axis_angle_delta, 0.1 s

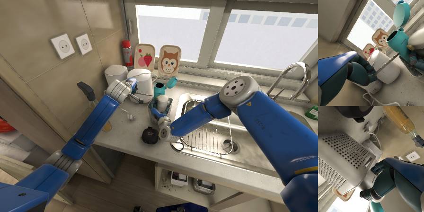R 666 -2 1078, 94 -35 -3, 35 94 0, 53, tips 15 10 125, 21 78 125, 4 78 125. L 682 158 1152, 40 9 -91, -91 14 -38, 0, tips 16 -39 124, 21 -52 125, 5 -52 125. Base. Head 0 45. Camera 137 22 1593, 71 -1 -71, 0 -100 1

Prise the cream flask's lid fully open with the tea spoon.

right position: 0.0 0.0 0.0; gripper: 3.8; thumb: 0.2 3.4 -0.7; index: -0.1 -2.3 -0.5; middle: 0.0 -1.3 -0.3
left position: -0.1 -1.4 -0.1; rotation: 0.93 0.23 -0.29 5.3; thumb: 0.4 -1.9 -0.8; index: -0.2 1.4 -0.7; middle: 0.0 0.7 -0.4
base: 0.0 0.0 0.0
